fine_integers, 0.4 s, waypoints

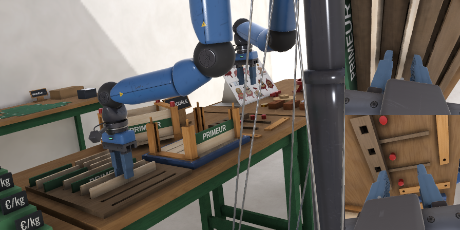R 418 -438 169, 0 0 -100, -100 -2 0, 46. L 368 301 30, -1 0 -100, -100 -1 1, 31. Base. Camera -489 938 383, 69 -70 -19, -72 -68 -13
41832,-43782,16875,-22448,21963,22,4604,36810,30130,3037,22291,-22058,-25,3109,0,0,0

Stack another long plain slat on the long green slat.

41807,-43816,16866,-22446,21962,23,4604,36799,30057,1707,22311,-22088,-26,2071,2,-8,-1
